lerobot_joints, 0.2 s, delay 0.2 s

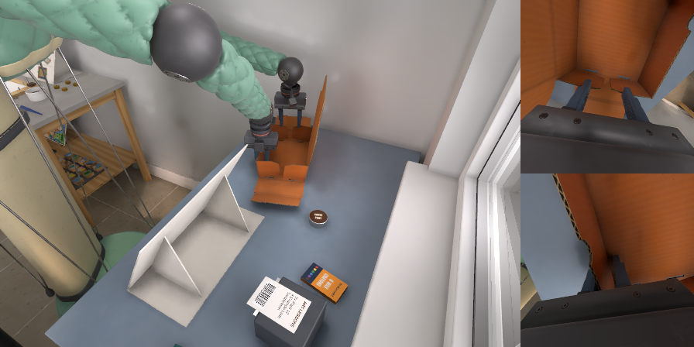R joints 72 10 -124 77 77 -51 1, 711 62 15, 0 0 -100, 97 -24 1, 22. L joints 42 30 -60 77 49 -82 -66, 827 205 86, 2 0 -100, -97 25 -2, 56. Torso joints 925. Base. Camera 695 -821 700, 1 77 -64, 100 -4 -4
{"right_j1.pos": 72.3, "right_j2.pos": 9.7, "right_j3.pos": -124.1, "right_j4.pos": 76.6, "right_j5.pos": 77.2, "right_j6.pos": -50.8, "right_j7.pos": 1.3, "right_grip.pos": 20, "left_j1.pos": 42.1, "left_j2.pos": 30.0, "left_j3.pos": -59.5, "left_j4.pos": 77.1, "left_j5.pos": 49.2, "left_j6.pos": -81.6, "left_j7.pos": -65.9, "left_grip.pos": 51, "t1.pos": 924.7, "forward.pos": 0.0, "left.pos": 0.0, "turn_left.pos": 0.0}

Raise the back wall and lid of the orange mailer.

{"right_j1.pos": 72.3, "right_j2.pos": 9.9, "right_j3.pos": -124.1, "right_j4.pos": 77.0, "right_j5.pos": 77.0, "right_j6.pos": -50.4, "right_j7.pos": 1.5, "right_grip.pos": 17, "left_j1.pos": 41.9, "left_j2.pos": 30.1, "left_j3.pos": -59.6, "left_j4.pos": 77.2, "left_j5.pos": 49.3, "left_j6.pos": -81.7, "left_j7.pos": -65.8, "left_grip.pos": 51, "t1.pos": 925.1, "forward.pos": -0.1, "left.pos": 0.0, "turn_left.pos": 0.0}
